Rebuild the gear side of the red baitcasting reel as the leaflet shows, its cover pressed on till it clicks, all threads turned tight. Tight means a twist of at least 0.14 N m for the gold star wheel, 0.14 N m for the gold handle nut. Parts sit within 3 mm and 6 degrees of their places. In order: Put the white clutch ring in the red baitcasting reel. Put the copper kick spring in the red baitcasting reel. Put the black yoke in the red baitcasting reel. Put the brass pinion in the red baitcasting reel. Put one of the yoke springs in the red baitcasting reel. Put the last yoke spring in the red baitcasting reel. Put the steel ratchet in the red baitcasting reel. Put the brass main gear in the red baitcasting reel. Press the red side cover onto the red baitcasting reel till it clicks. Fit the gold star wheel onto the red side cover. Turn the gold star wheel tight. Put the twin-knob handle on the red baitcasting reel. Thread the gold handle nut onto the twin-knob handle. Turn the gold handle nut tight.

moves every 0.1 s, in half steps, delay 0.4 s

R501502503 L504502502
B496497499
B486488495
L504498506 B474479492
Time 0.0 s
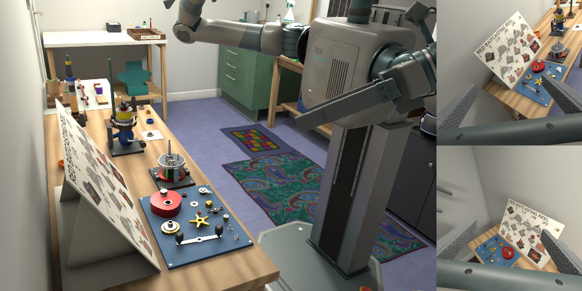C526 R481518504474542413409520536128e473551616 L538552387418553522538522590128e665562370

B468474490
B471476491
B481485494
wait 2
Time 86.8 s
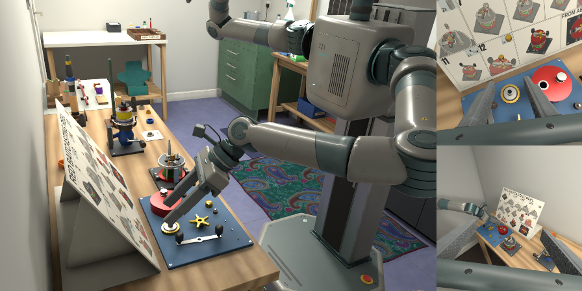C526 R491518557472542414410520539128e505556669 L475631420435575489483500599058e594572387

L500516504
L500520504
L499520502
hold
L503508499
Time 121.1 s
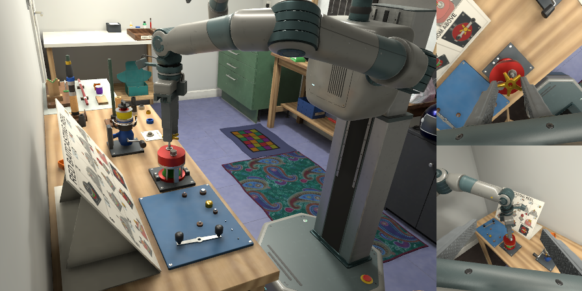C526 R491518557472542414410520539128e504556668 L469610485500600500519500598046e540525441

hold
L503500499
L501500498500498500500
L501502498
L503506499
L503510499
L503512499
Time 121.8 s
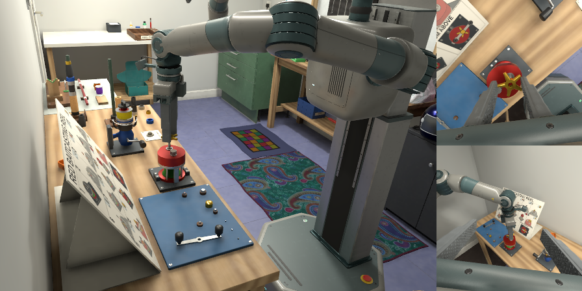C526 R491518557472542414410520539128e505556668 L469610486500600500519500598046e539525441

L503514499
L503512499
L502512501
L502512501
L503512499
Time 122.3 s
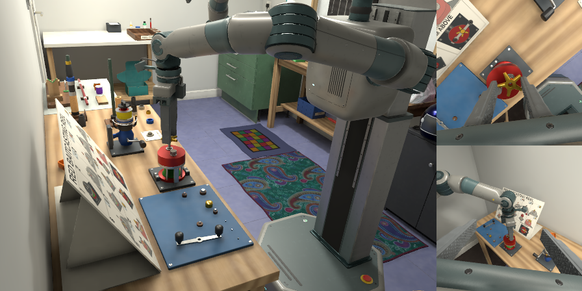C526 R491518557472542414410520539128e505556668 L469612486500600500519500598046e539526441

L503512499
L503512499
L503514499
hold
hold
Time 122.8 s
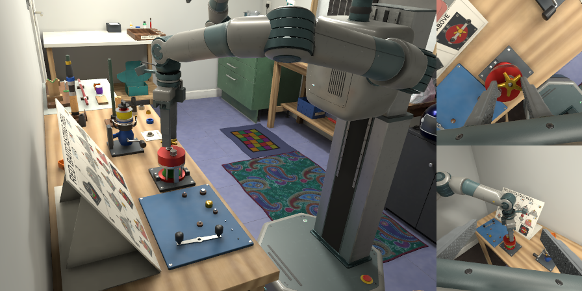C526 R491518557472542414410520539128e505556668 L469615486500600500519500598046e539527441

L504502500
hold
hold
L504504500
L504506500500502500500
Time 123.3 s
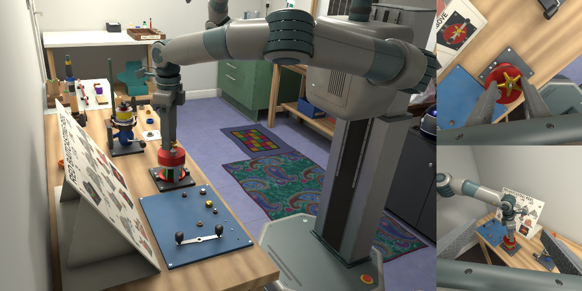C526 R491518557472542414410520539128e505556668 L469617486500600500519500598046e538528441

L504506500500518500500
L504506500500540500500
L503506499500566500500
L503506499500584500500e496514500
L502506501500596500500
L502506501500602500500
L502506501500602500500
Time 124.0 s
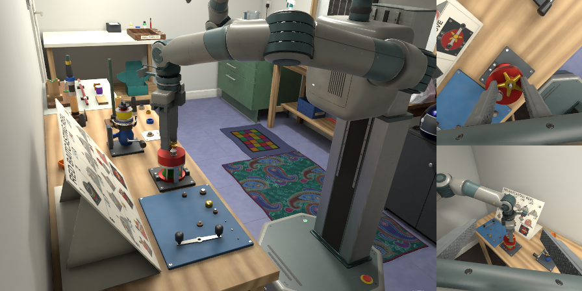C526 R491518557472542414410520539128e505556668 L468617486499600500538500592046e538530440

L502506501500598500500
L502506501500582500500
L503506499500564500500
L503506499500538500500
hold
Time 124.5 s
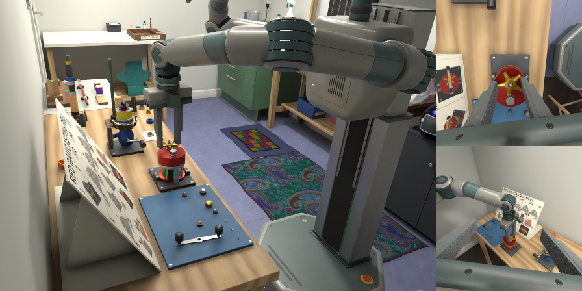C526 R491518557472542414410520539128e505556668 L468617486499600500591500541046e538533439

L503506499500506500500
L503506499500502500510
L503506499500502500508
L503506499
hold
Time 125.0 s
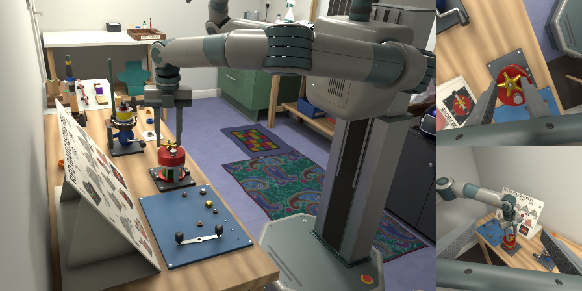C526 R491518557472542414410520539128e505556668 L468617486500600500599500513046e538535439

L504498500
L503484499500498500500
L502468501502494501500
L497464507510478503500
L494472513518460504500
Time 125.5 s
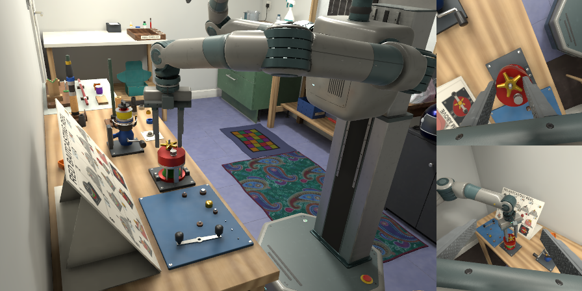C526 R491518557472542414410520539128e504556668 L468617486500600500599500513054e538535439

L490484515523448507500e514494476
L490490515524442509510e517496468
L490494517523440511500e522496464
L490496517524440514500e523498460
L491498518523440517500
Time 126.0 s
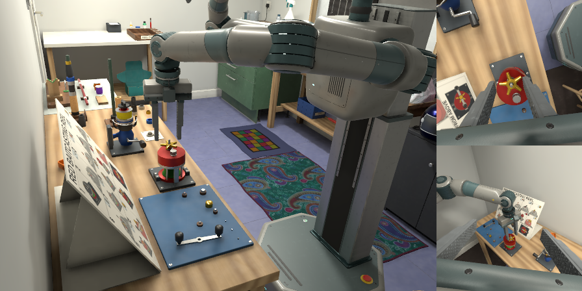C526 R491518557472542414410520539128e505556668 L467611488497600508595500533054e540533436

L492500516522440519500
L493500514519438520500
L491502514516438521500
L491502514515440525500
L495504515512440526500
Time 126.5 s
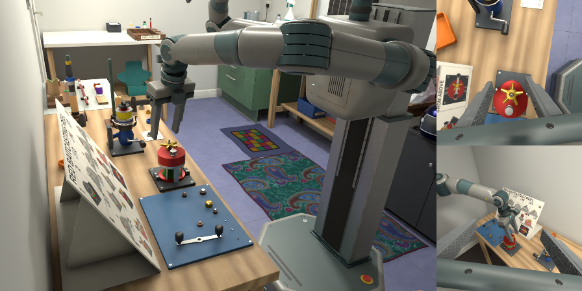C526 R491518557472542414410520539128e505556668 L464610492478596520570501572064e545531428

L497504516510440525500e496496509
L497506516508440526500e484518515
L495508515506440525500
L494508513503444526500
L495510511503456521500
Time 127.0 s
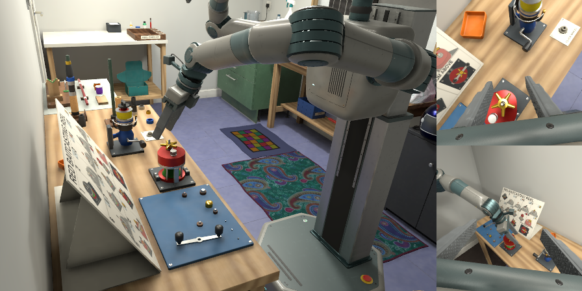C526 R491518557472542414410520539128e505556668 L462611495453587513529501596064e548525427

L498512508501470516500
L501512503500484509500
L504512500
L510510503
L517506510
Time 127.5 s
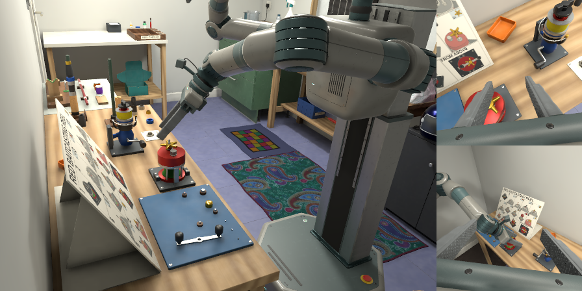C526 R491518557472542414410520539128e505556669 L460613498437578495492500600064e542531432

L523502511
L525502508e500492504
L527502504
L528502502
L529502499
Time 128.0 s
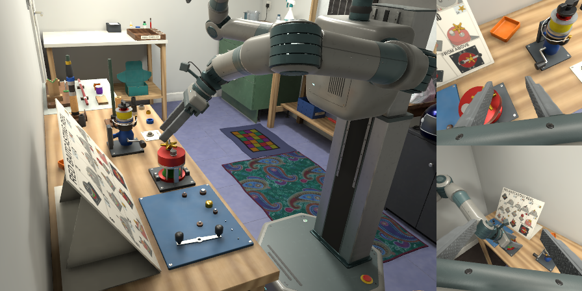C526 R491518557472542414410520539128e505556668 L462615500436577493489500599064e541533434

L530504497
L528502491
L527502486
L521502479
L515502474
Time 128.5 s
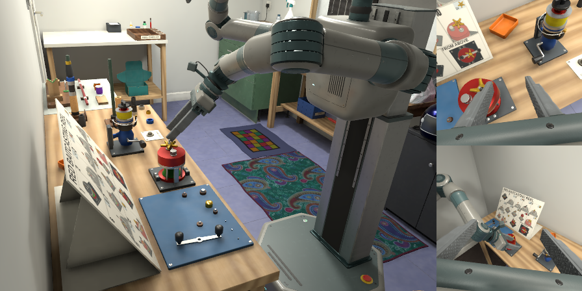C526 R491518557472542414410520539128e505556668 L468615500436576493489500599064e542531433

L508502470
L504500469e513494482
L497500470e511494485
L488502474e510492489
L481502480e504500495
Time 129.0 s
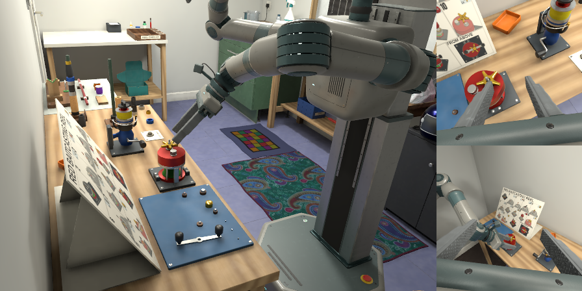C526 R491518557472542414410520539128e505556668 L472615496436577493489500599064e545532428

L478502485
L477502491
L476502495
L477502498
L476502500
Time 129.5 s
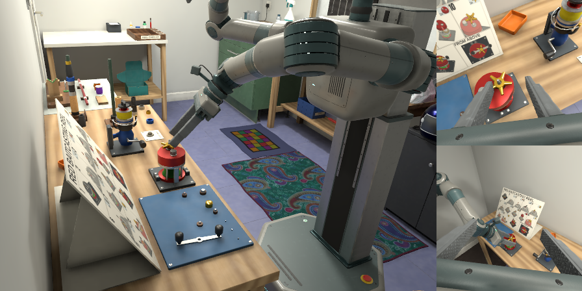C526 R491518557472542414410520539128e504556668 L469615491436577492489500599064e547531426

L476502504
L478502509
L481502516
L485502522e484502524
L492500525e486496524
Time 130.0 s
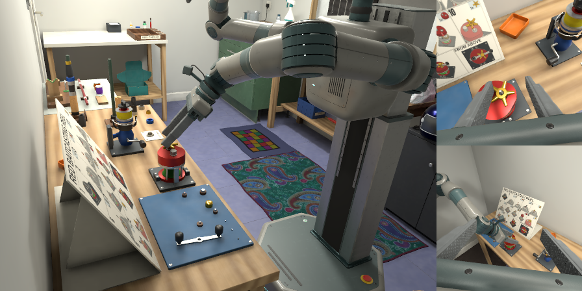C526 R491518557472542414410520539128e504556668 L463615490437577492488500599064e545532427

L496500527
L502500528
L508500526
L516502523
L520502518
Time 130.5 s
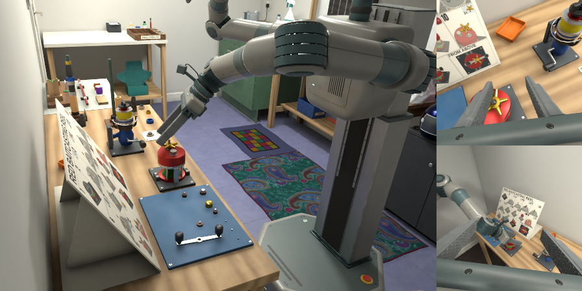C526 R491518557472542414410520539128e505556668 L460615495436577492489500599064e542532432

hold
L509502504
hold
hold
hold
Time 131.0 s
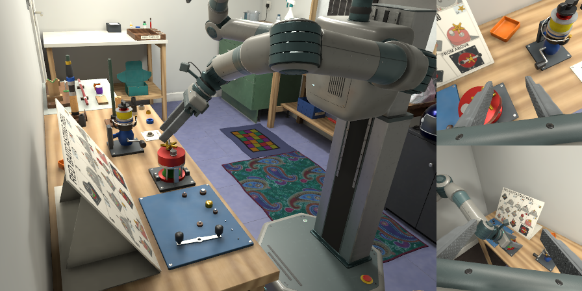C526 R491518557472542414410520539128e504556668 L462615500436577492489500599064e541532434

L511502501
L519502502
L525502503
L528502502
L529502499
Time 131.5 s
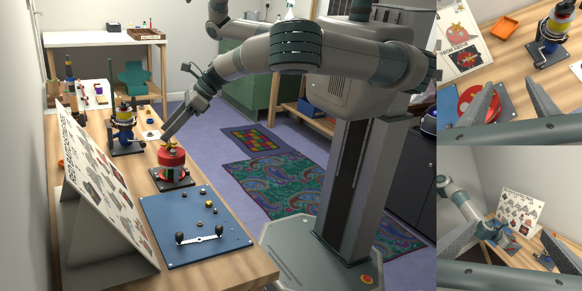C526 R491518557472542414410520539128e504556668 L463615500436577493489500599064e541532434

L530502497e505492494
L529502490e508494488
L525502485e510494485
L521502479e512498479
L515502474e514496480
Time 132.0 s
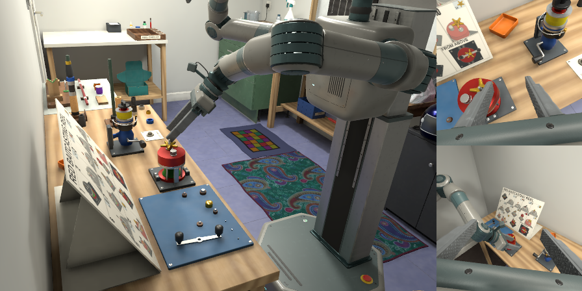C526 R491518557472542414410520539128e504556668 L468615500436577493489500599064e542532433

L509502471
L504500469
L494500471
L488500474
L483502481
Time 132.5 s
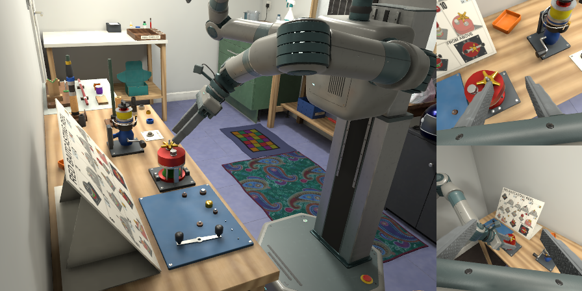C526 R491518557472542414410520539128e505556668 L472615496436577493489500599064e545531428

L478502485
L478502490
L477502493e495500506
L477502498e493500510
L476502500e492500512
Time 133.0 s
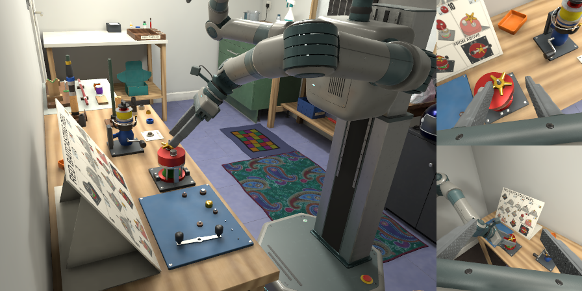C526 R491518557472542414410520539128e504556668 L469615491436577493489500599064e547531425

L478504505e491502514
L478502509
L481502516
L485500522
L491500524
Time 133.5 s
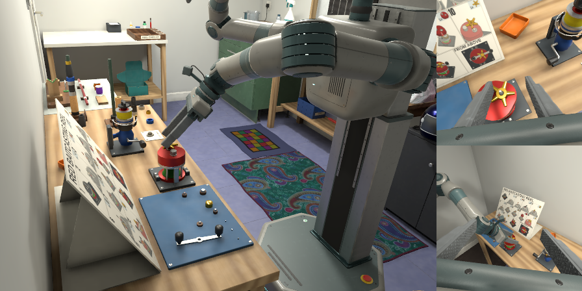C526 R491518557472542414410520539128e505556668 L463615490436577492488500599064e545531427

L496500527
L502500528
L508502526
L516502523
L520502518
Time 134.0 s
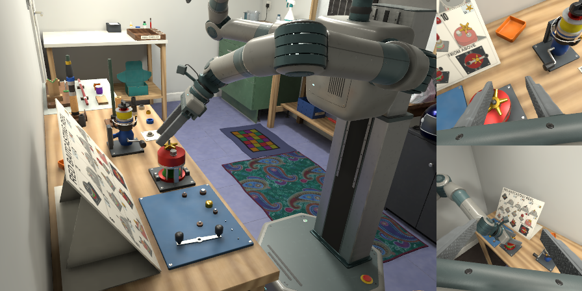C526 R491518557472542414410520539128e505556668 L460615495436577492488500599064e542532432

L525502512
L525502508e500490504
L527502504e502490501
L526502501
L529502499
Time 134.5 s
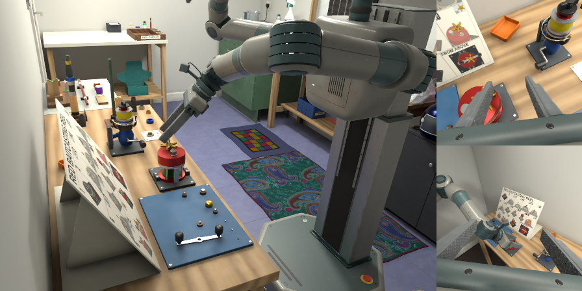C526 R491518557472542414410520539128e505556668 L463615500436577493489500599064e541533434

L529502494
L529502490
L527502486
L521502479
L515500474
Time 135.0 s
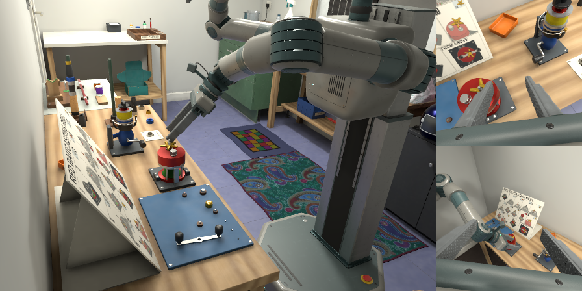C526 R491518557472542414410520539128e505556668 L468615500436577493489500599064e542531433

L508500470
L503500470
L494502471
L488502474e507498490
L484502479e504496495
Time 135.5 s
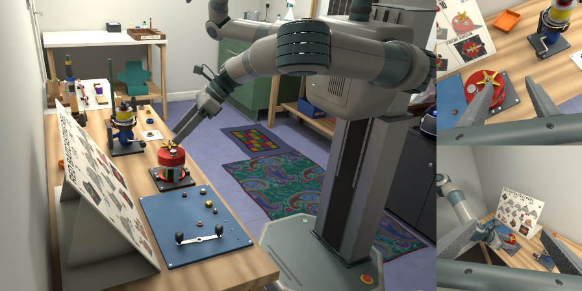C526 R491518557472542414410520539128e505556668 L472615495436577493489500599064e545532428

L481502484e502494501
L478502490
L477502493
L477502498
L476502500
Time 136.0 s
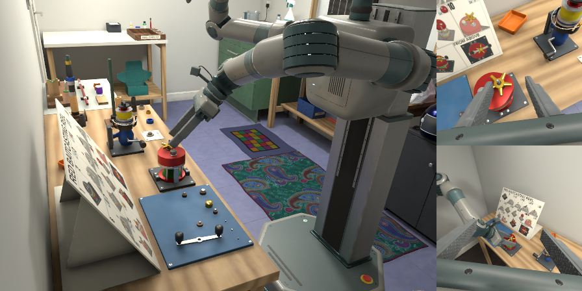C526 R491518557472542414410520539128e505556668 L469615491436577493489500599064e547531426

L476504504
L478504509
L483504512
L487502514
L492502516
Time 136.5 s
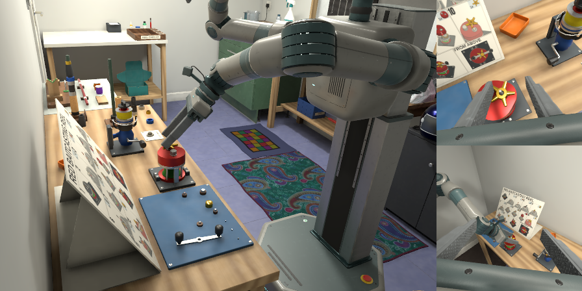C526 R491518557472542414410520539128e504556668 L463615490436577492488500599064e545532427

L496500518
L499500520
L499500520
L500500518
hold
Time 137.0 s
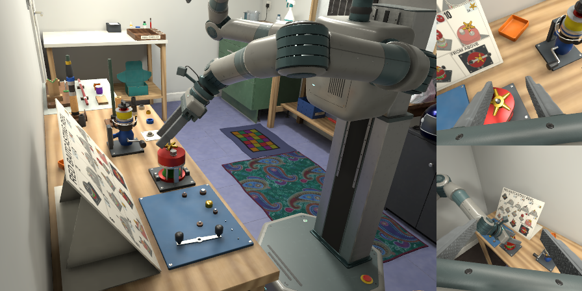C526 R491518557472542414410520539128e504556668 L460616492437577491488501599065e543533430

hold
L502500514
hold
hold
hold
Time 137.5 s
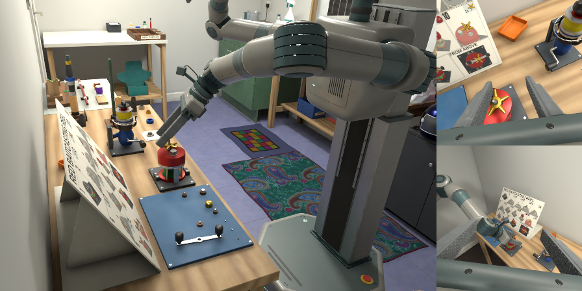C526 R491518557472542414410520539128e504556668 L460616493437577491487502599066e543533431

L505498503
L508496493504500502500e510496485
L511486481504494502500e512488484
L518476467502484501540e513478486
L527476438502466501540e515476487
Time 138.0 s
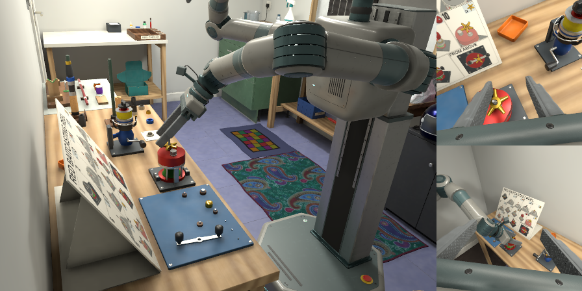C526 R491518557472542414410520539128e505556668 L460616493437577491488502599065e543533431

L536480411500448500540
L544488390500436500528
L548492386500432500500e511494487
L551498385500430500500e507498490
L552502383500428500500e508498488
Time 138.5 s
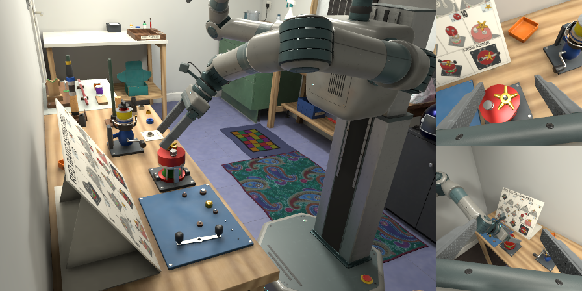C526 R491518557472542414410520539128e505556668 L464612483438577481470500595108e546529428

L552506383498428499500
L552508383498428499500
L551512385498428499500
L553514384500428500500e509520482
L552520385500430500500e513518477
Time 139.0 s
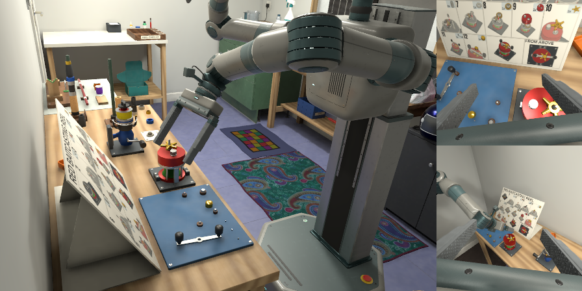C526 R491518557472542414410520539128e505556668 L475611457457577452425499566128e548528424

L552522385500430500500
L553530388500430500500
L553540390500430500500
L548554399498436499500
L541564413498446499500
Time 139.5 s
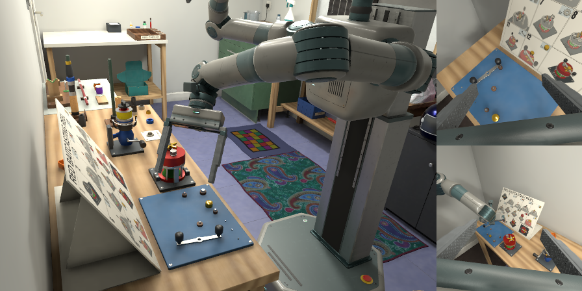C526 R491518557472542414410520539128e505556668 L487615429492577437401500511128e551533419

L529564443498464499500
L517554468500480500500
L508534488
hold
hold
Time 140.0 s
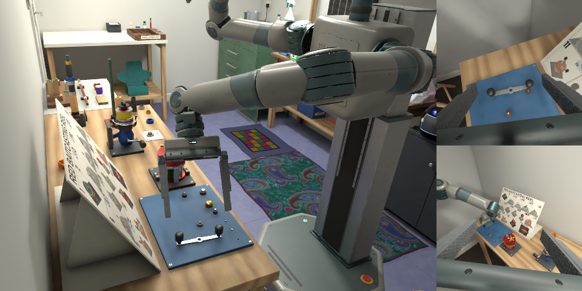C526 R491518557472542414410520539128e505556669 L496628410520577439405500470128e553544415

hold
L501504503
L498506504
L498518504
L502528501
L503536499
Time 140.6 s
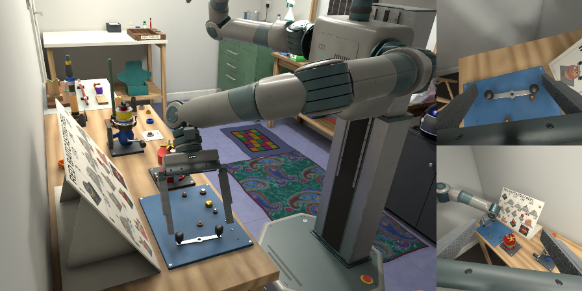C526 R491518557472542414410520539128e505556669 L496630409521577439405500468128e553547414

L503534499
L502524501
L502512501
hold
L503502499
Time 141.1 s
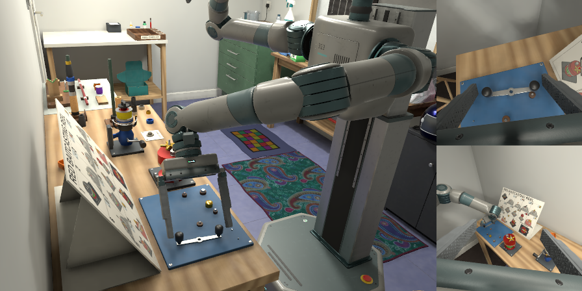C526 R491518557472542414410520539128e505556669 L496635410521577439405500468128e552551415

L503502499500500500482
hold
hold
hold
L503500499500500500493
